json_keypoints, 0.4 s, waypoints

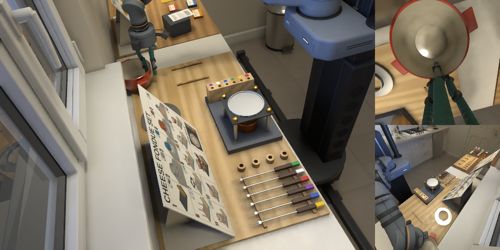R 681 -173 866, 0 0 -100, 44 -90 0, 27. Base. Camera 694 929 1662, -7 -68 -73, -96 24 -13
{"arm": {"points": [681.2, -173.5, 986.3, 670.8, -152.4, 866.4, 691.5, -194.4, 866.3]}, "base": [0.0, 0.0, 0.000]}

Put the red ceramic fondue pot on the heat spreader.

{"arm": {"points": [681.2, -173.9, 987.0, 676.9, -164.8, 867.0, 685.7, -182.8, 867.0]}}
